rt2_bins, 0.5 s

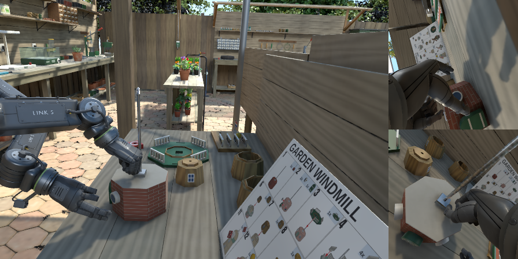R 694 -37 109, 0 1 -100, 100 0 0, 0, tips 29 47 92, 18 36 53, 4 34 54, -8 32 49, -19 32 46. L 620 -103 60, 58 58 -57, -70 72 2, 81, tips 12 11 103, 20 -89 104, 5 -89 105, -8 -34 55, -18 -33 50. Base. Camera 859 -689 462, 0 95 -31, 100 1 4

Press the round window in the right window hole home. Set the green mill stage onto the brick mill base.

0 126 128 140 128 128 128 255 128 141 120 128 128 128 128 128 128 128 128 128 128 128 128 127 128 129 128 128 128 0 128 128 128 128 128 128 128 128 128 128 128 128 128 128 128 128 128 128
